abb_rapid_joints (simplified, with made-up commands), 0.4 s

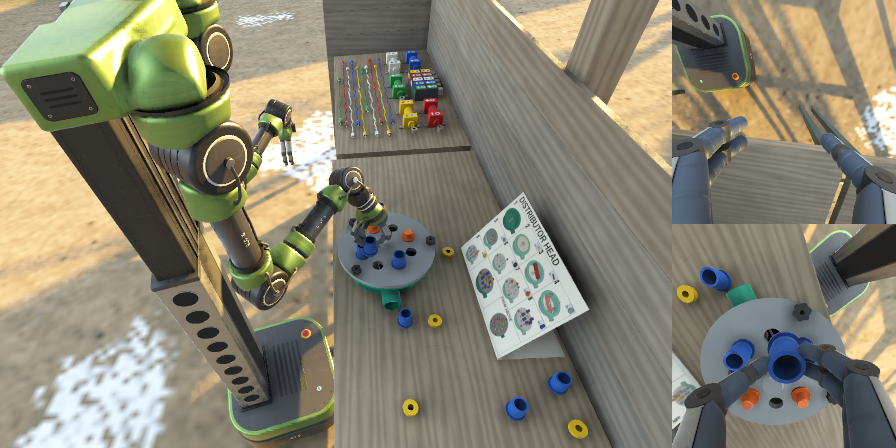R joints -36 -4 112 -36 -92 -118, 418 -52 1039, -2 1 -100, -84 55 2, 29, tips 0 -22 143, 12 24 146, -12 25 146. L joints 50 -18 124 -18 -71 -152, 264 490 1037, 0 0 -100, 22 98 0, 79, tips 0 49 145, 12 -47 147, -12 -48 147. Torso joints 827. Base. Camera 178 -750 1888, 14 68 -72, 96 -27 -7
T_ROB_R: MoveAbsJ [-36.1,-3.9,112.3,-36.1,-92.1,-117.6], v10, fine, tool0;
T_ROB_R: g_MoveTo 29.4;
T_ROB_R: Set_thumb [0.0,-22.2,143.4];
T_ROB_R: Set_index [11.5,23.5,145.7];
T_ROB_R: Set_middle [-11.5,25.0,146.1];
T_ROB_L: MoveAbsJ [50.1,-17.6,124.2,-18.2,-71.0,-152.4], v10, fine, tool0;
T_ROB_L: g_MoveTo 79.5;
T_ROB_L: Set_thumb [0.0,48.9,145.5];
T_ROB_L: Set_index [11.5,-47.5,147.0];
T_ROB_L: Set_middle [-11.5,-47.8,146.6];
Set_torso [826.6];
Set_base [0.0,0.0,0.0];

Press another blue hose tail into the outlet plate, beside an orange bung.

T_ROB_R: MoveAbsJ [-47.3,6.7,95.6,-37.3,-91.4,-107.9], v300, fine, tool0;
T_ROB_R: g_MoveTo 14.5;
T_ROB_R: Set_thumb [0.0,11.9,126.2];
T_ROB_R: Set_index [11.5,-7.3,132.7];
T_ROB_R: Set_middle [-11.5,-7.0,132.1];
T_ROB_L: MoveAbsJ [50.1,-17.7,124.3,-18.1,-71.1,-152.5], v10, fine, tool0;
T_ROB_L: g_MoveTo 79.8;
T_ROB_L: Set_thumb [0.0,49.2,145.4];
T_ROB_L: Set_index [11.5,-47.8,147.0];
T_ROB_L: Set_middle [-11.5,-47.9,146.8];
